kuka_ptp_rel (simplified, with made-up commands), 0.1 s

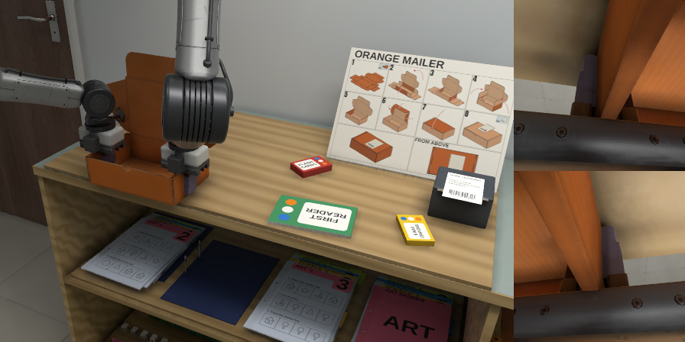R joints -30 13 -32 104 -7 -72 35, 118 -122 829, 0 0 -100, 1 -100 0, 9. L joints -28 14 -37 104 -7 -73 41, 117 108 830, 0 1 -100, 1 -100 -1, 9. Torso joints 606. Base. Camera -733 -674 1404, 81 36 -47, 41 -91 2

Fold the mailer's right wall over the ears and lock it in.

R: PTP_REL {A1 1.42, A2 -0.39, A3 0.59, A4 -0.50, A5 1.04, A6 -0.52, A7 -0.44}
R: GRIP(0.0)
L: PTP_REL {A1 1.37, A2 -0.14, A3 0.19, A4 -0.54, A5 0.69, A6 -0.29, A7 -0.88}
L: GRIP(0.0)
